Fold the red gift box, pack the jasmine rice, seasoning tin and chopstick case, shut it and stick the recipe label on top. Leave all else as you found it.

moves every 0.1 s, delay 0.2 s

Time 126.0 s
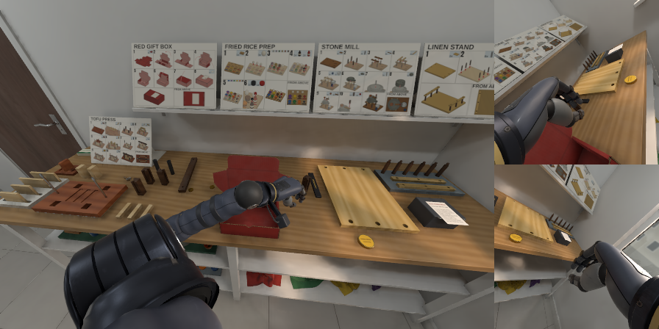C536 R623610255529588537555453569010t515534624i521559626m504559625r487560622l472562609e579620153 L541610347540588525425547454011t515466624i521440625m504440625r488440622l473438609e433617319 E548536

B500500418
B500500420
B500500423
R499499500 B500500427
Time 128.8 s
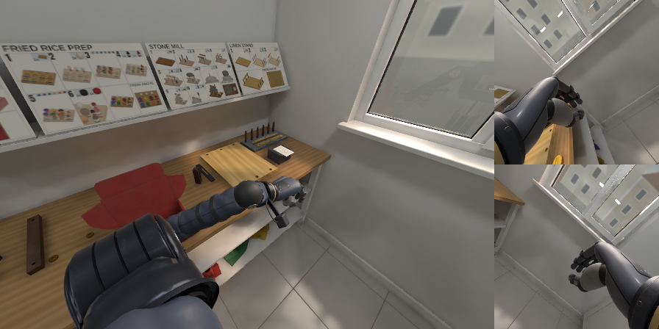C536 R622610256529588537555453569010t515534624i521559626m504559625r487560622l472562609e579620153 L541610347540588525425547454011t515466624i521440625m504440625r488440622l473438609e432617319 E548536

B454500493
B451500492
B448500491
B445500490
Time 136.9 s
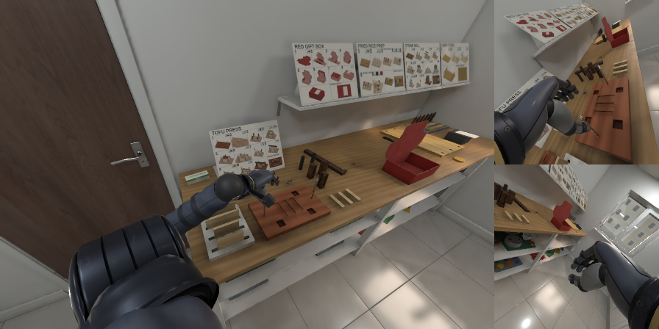C536 R622610255529588537555453569010t515534624i521559626m504559625r487560622l472562609e579620153 L515609360530592523455535418086t514504625i521401626m504405626r488405623l472403606e424618310 E548536

L448496516490475501500i500496499
L449496515490475500500
L450497517490475500500
L450498519490475500500
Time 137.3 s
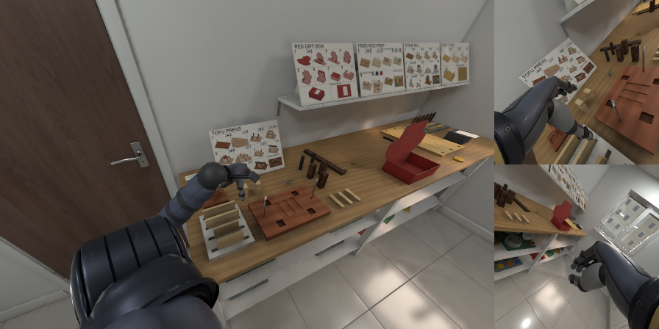C536 R622610256529588537555453569010t515534624i521559626m504559625r487560622l472562609e579620153 L493608368523596519488522403096t515509624i521398625m504397625r488396622l472398603e423619307 E548536

L451499522490476500500
L453501525491478501500e496491510
L456503529493482501500e494490509
L459506532495486501500
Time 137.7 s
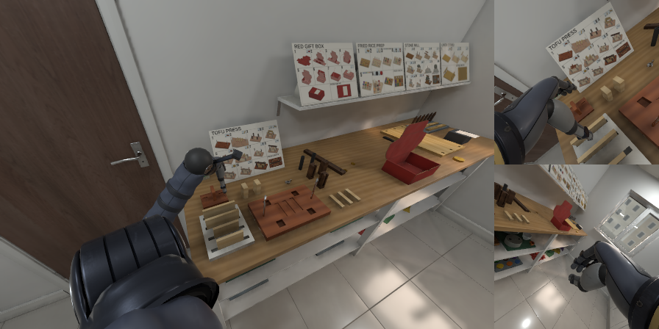C536 R622610256529588537555453569010t515534624i521559626m504559625r487560622l472562609e579619153 L471607376518598512523507403096t515509624i521397625m504397625r488396622l472398603e422617310 E548536

L464509535496490500500
L468512537498494500500
L472514539
L474515540500499501500
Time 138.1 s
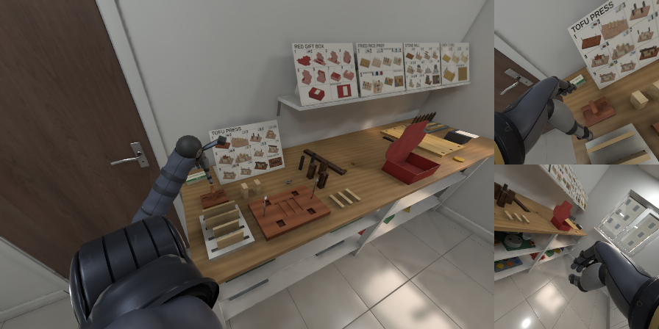C536 R622610256529588537555453569010t515534624i521559626m504559625r487560622l472562609e579620153 L455610390517598507541500409096t515509624i521397625m504397625r488396622l472398603e421614313 E548536

L475515541e497490511
L475516541e497489512
L475516540e500489513
L476516539e502488514
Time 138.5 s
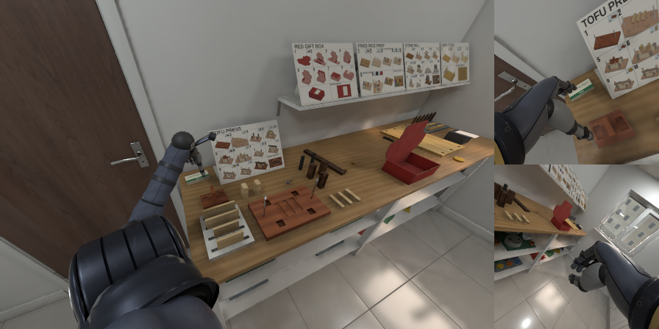C536 R622610255529588537555453569010t515534624i521559626m504559625r487560622l472562609e579620153 L443617408516599506542499409096t515509624i521397625m504397625r488396622l472398603e420609318 E548536

L479518536
L482521533
L486525528
L489527523
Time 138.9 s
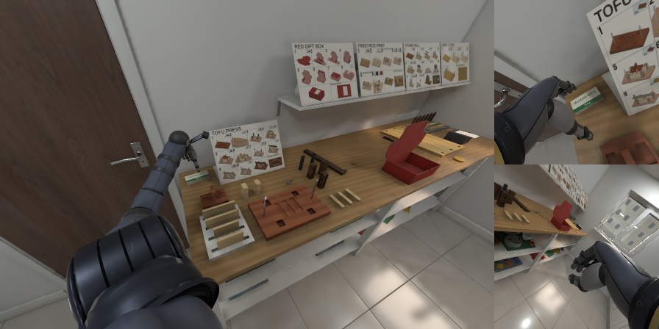C536 R622610255529588537555453569010t515534624i521559626m504559625r487560622l472562609e579620153 L434625424516599506542499409096t515509624i521397625m504397625r488396622l472397603e422604325 E548536

L491528520
L493526518
L496517511
hold
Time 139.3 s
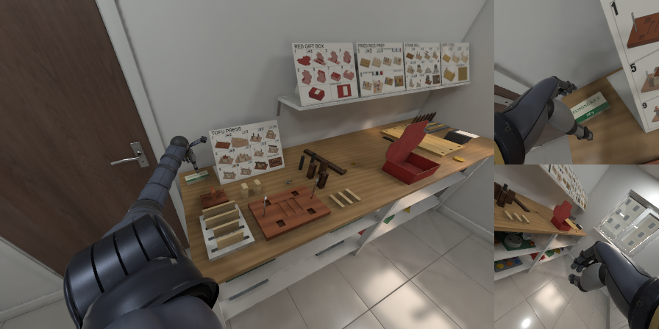C536 R622610255529588537555453569010t515534624i521559626m504559625r487560622l472562609e579620153 L429636434516599506542499409096t515509624i521397625m504397625r488396622l472397603e426602330 E548536

hold
hold
hold
hold
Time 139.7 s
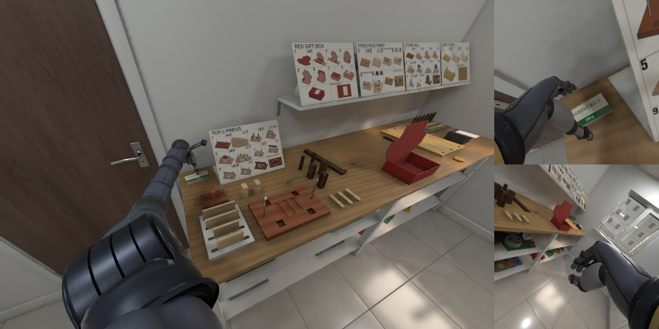C536 R622610256529588537555453569010t515534624i521559626m504559625r487560622l472562609e579620153 L428639435516599507542500409096t515509624i521397625m504397625r488396622l472397603e426602330 E548536

L499499500
hold
hold
L500499499
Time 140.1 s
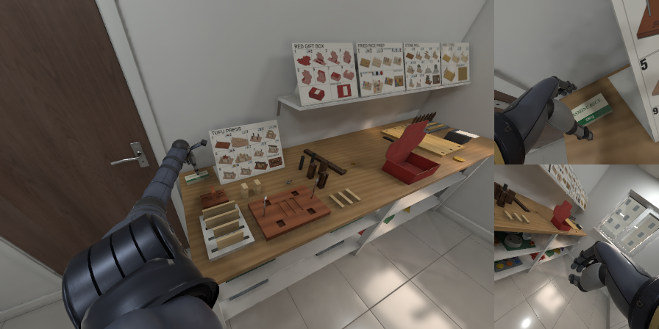C536 R622610255529588537555453569010t515534624i521559626m504559625r487560622l472562609e579620153 L428639435516599507542500409096t515509624i521397625m504397625r488396622l472397603e426602330 E548536

hold
L500501500t500496501i500501500m500503500r500502500l500502501
L499513502500498500500t500492501i500504500m500505500r500505500l500504502
L498527503500496500500i500505500m500505500l500503501
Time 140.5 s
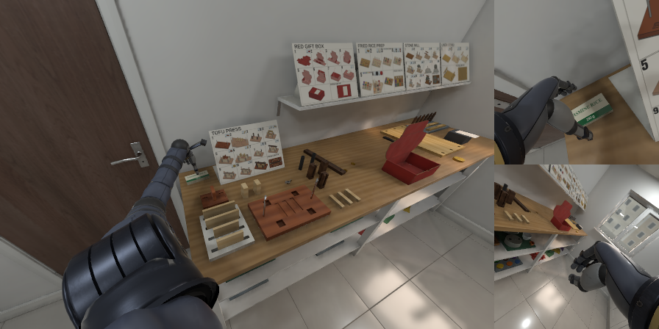C536 R622610255529588537555453569010t515534624i521559626m504559625r487560622l472562609e579620153 L428638435516599507542500409096t515509624i521397625m504397625r488396622l472398603e426602330 E548536

L498533503500496500500t499495500i500505500m500505500r500505500
L499530503t499496500i500505500m500505500r500505500l500499500
L499526501501499500500t500496500i500505500m500505500r500505500l500506503
L500522500501499500500t500496500i500504500m500505500r500505500l500514504
